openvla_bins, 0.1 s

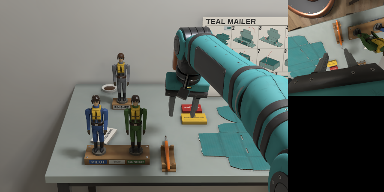R 106 44 1111, -7 76 64, -100 -6 -4, 50. Base. Camera 718, 0 -89 -46

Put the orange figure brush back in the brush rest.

128 127 127 128 128 128 115 128 128 128
